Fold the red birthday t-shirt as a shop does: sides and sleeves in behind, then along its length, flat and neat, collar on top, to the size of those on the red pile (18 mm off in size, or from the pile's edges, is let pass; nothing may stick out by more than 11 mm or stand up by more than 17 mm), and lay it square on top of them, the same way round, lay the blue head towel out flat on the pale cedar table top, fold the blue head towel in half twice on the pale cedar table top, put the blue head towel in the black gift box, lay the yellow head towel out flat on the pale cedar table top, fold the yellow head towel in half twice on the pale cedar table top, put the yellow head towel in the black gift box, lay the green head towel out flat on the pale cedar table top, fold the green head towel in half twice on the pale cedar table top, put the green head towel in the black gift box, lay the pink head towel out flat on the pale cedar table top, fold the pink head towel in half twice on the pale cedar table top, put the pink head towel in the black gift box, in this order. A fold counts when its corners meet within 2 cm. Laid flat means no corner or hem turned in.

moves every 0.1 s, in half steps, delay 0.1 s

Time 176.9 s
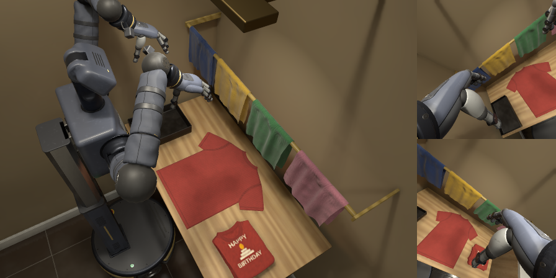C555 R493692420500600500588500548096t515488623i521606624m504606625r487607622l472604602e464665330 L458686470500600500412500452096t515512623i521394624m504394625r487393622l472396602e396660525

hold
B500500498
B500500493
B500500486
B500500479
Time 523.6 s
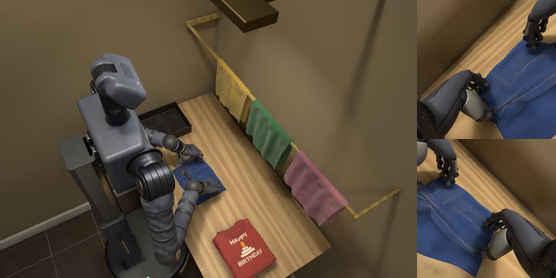C555 R514860423498600503578500563055t515512624i521582626m504582625r487583622l472585609e474798329 L495861466501600497405500470055t515488624i521418625m504418625r488418622l472416609e394800483

R501484503 L501482498
R501478503t500502500i500499500m500499500r500498500l500499500 L499476497t500498500i500501500m500501500r500501500l500501500
R500474500499498497500t500505500i500498500l500498500 L497472496t500495500i500502500r500505500l500506500
R500472500t500501500i500499500r500499500 L497470496502502501500t500498500i500501500r500502500l500503500
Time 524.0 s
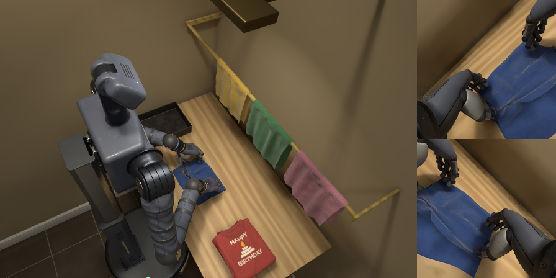C555 R514857423498600503578500563055t515512624i521582626m504582625r487582622l472584609e474798329 L495857465501600497405500470055t515488624i521418625m504418625r488418622l473416609e394800484

R498474499498498499500t500502500i500499500r500497500l500497500 L495472496502504501500t500498500i500501500r500502500l500502500
R498476499498496499500t500507499i500496499m500497500r500495500l500495500 L494476495502504501500t501493500i500504500m500502500r500503500l500502500
R496478498498496499500t500504500i500495500m500495500l500496500 L489478495502504501500t500497500i500505500m500504500
R494482495496496498500t500504500i500495500r500496500l500496500 L487480494502504501500t500496500i500505500m500504500r500504500l500504500
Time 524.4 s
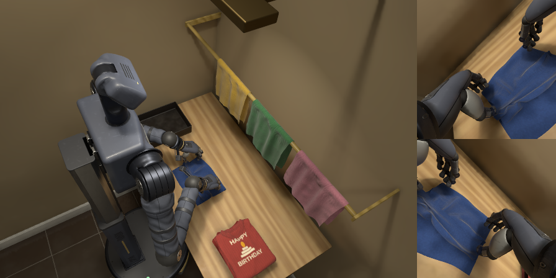C555 R514851423500600502576499565046t515518624i521578625m504580625r487578622l472579609e475798328 L494851464501600498404500472046t515482624i521422625m504420625r488423622l472421609e393799485

R494484495498496499500i500497500m500495500 L488484492502504501500i500503500m500504500l500502500
R494488495498496499500t500504500m500499500r500497500l500498500 L490490493502504501500t500501500i500500501m500499500r500502500l500502500
R495492496t500499500 L491494496t500495500i500502500m500501500
R497496496498498499500t500502500i500498500m500499500 L493496497502502501500t500499500m500504500
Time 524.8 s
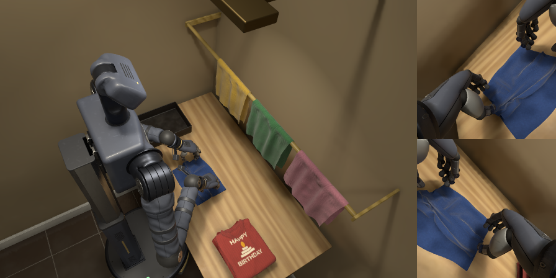C555 R513848422500600500575500566039t515520624i521574625m504575625r488575622l472576609e476797327 L491848463501600499403500475041t515481624i521425625m504423625r488425622l472423609e392799486

Rt500499500i500500501m500499500 Lt500495499i500504499m500502500
Rt500504499i500499500 L498500499t500501500i500501500
Rt500499500m500499500 Lm500501500
Rt500499500
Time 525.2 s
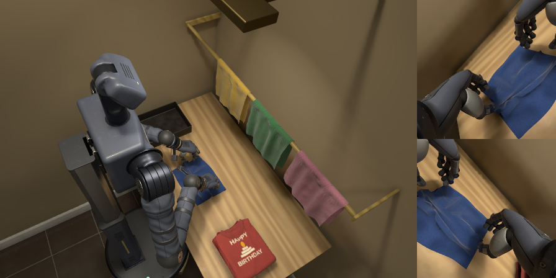C555 R512847422501600500574500567037t515522624i521573625m504574625r488573622l472576609e476797326 L490847463500600500403500476036t515478624i521428625m504425625r488426622l472424609e391798486

hold
hold
R502500501 L502500501 B499500500
R504500502 L505500503 B498500500
R505500503 L507500503 B496500500
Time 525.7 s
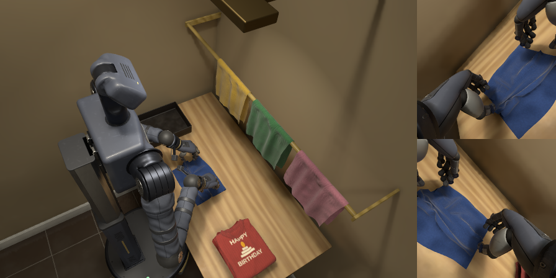C555 R512847422501600500574500567037t515521624i521573625m504573625r488573622l472576609e476797326 L491847463500600500403500476037t515479624i521427625m504427625r488426622l472424609e391798485

R507500503 L507500503 B495500500
R508500506 L509500504 B494500500
R512500508 L511498505 B494500500
R514500509 L514498509 B493500500
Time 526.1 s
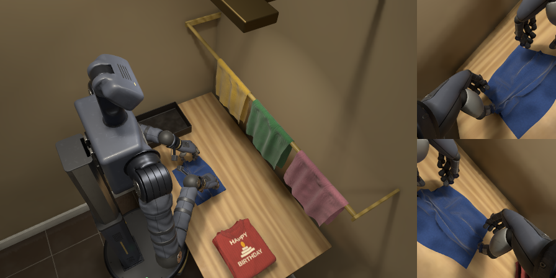C555 R512847422501600500574500567037t515521624i521573625m504573625r488573622l472576609e475797326 L490847462500600500403500476037t515479624i521427625m504427625r488426622l472424609e391799485

R516500508 L515500509 B492500500
R516498508 L515500509 B490500500
R517498510 L516500508 B489500500
R517500510 L517500510 B489500500
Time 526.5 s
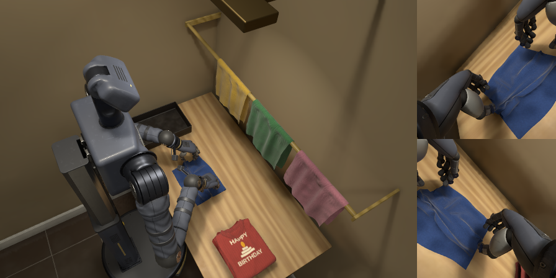C555 R513847422501600500574500567037t515521624i521573625m504573625r488573622l472576609e474798327 L491847463500600500403500476037t515479624i521427625m504427625r488426622l472424609e390799484

R519500511 L521500512e523500513 B488500500
R523500513 L525500514 B487500500
R525500514 L525500514 B487500500
R525498514e525500514 L523498513 B486500500
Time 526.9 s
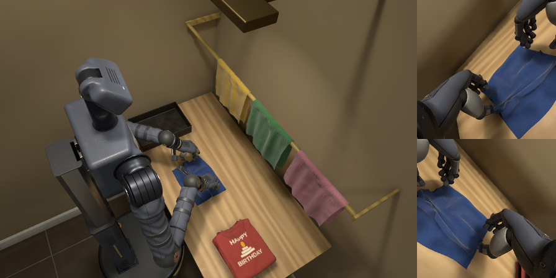C555 R513847422501600500574500567037t515521624i521573625m504573625r488573622l472576609e472799327 L491847463500600500403500476037t515479624i521427625m504427625r488426622l472424609e390799483

R525500514 L525500514 B485500500
R526500514 L526498514 B485500500
R528498515 L526498514 B484500500
R528500515 L528500515 B484500500
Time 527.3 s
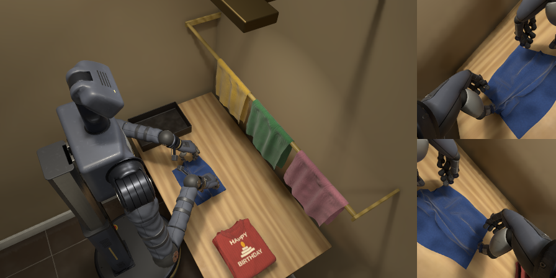C555 R513847422501600500574500567037t515521624i521573625m504573625r488573622l472576609e472799328 L491847463500600500403500476037t515479624i521427625m504427625r488426622l472424609e390800481

R528500515 L528500515 B483500499
R528500515 L530500516 B483500499
R530498516 L530500516 B483500500
R530500516 L530498516 B483500500
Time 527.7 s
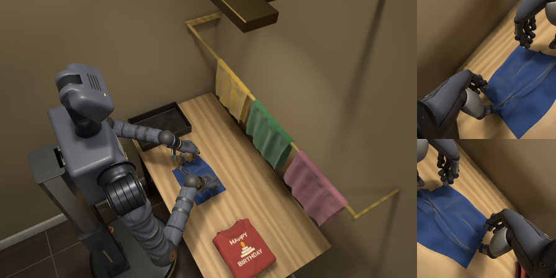C555 R512847421501600500574500567037t515521624i521573625m504573625r488573622l472576609e469799328 L491847462500600500403500476037t515479624i521427625m504427625r488426622l472424609e389799478

R531500519 L530500516 B482500500
R529500518 L531500519 B482500500
R530498516 L529500518500500500500 B483500500
R530498516 L530498516 B483500500
